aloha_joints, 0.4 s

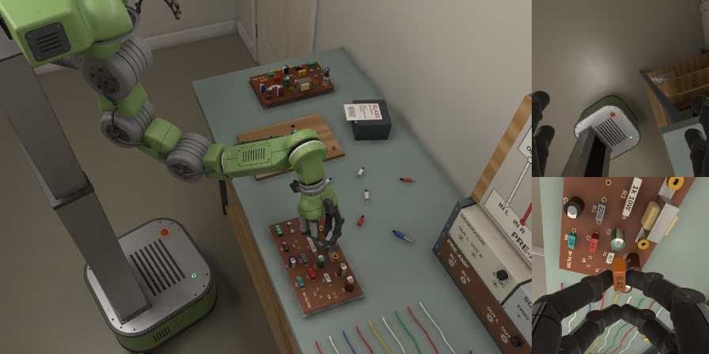R joints 54 -6 54 71 31 -125 -17, 333 -626 153, 2 -38 -92, 100 5 0, 6, tips 18 -11 147, 18 11 147, -18 6 145, -18 -6 146. L joints 35 -12 96 25 125 141 -126, 441 447 191, 0 0 -100, 80 -60 0, 126, tips 18 74 147, 18 -74 147, -18 -74 147, -18 74 147. Torso joints 793. Base. Camera -131 -1034 1124, 37 52 -77, 81 -58 -1
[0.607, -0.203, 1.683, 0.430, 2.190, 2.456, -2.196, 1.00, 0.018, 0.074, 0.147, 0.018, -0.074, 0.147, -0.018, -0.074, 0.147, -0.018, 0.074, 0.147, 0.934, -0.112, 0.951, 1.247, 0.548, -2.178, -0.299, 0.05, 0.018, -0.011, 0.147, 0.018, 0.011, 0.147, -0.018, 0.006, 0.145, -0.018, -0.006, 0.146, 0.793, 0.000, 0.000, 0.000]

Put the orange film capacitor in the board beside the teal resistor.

[0.606, -0.201, 1.681, 0.429, 2.189, 2.455, -2.195, 1.00, 0.018, 0.074, 0.147, 0.018, -0.074, 0.147, -0.018, -0.074, 0.147, -0.018, 0.074, 0.147, 1.066, 0.056, 0.813, 1.076, 0.397, -2.014, -0.210, 0.00, 0.018, -0.001, 0.143, 0.018, -0.004, 0.141, -0.018, -0.004, 0.141, -0.018, 0.004, 0.141, 0.793, 0.000, 0.000, 0.000]
